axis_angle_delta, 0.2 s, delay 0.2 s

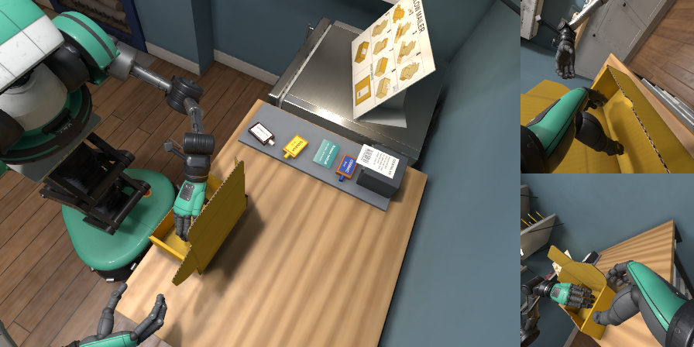R 587 -250 1000, -20 96 -21, 98 20 0, 69, tips 15 5 125, 21 89 125, 4 90 125, -13 88 121, -28 90 109. L 573 -29 917, 32 -4 -95, 5 100 -2, 89, tips 15 5 124, 21 -99 126, 4 -99 126, -13 -99 122, -28 -99 105. Base. Camera 815 -237 1724, -17 45 -87, 88 46 6

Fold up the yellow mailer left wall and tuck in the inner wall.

right position: 4.1 4.9 0.3; rotation: 0.73 0.15 -0.67 10.6; gripper: 4.4; thumb: 0.0 2.1 -0.2; index: 0.0 -1.4 0.0; middle: 0.0 -0.8 0.0; ring: 0.0 -0.4 0.0; little: 0.0 -0.4 0.0
left position: 0.2 -0.2 -5.7; rotation: -0.91 0.05 0.41 0.4; gripper: 9.2; thumb: 0.0 0.1 0.0; index: 0.0 -0.1 0.0; middle: 0.0 -0.1 0.0; ring: 0.0 -0.1 0.0; little: 0.0 -0.1 -0.1
base: 0.0 0.0 0.0
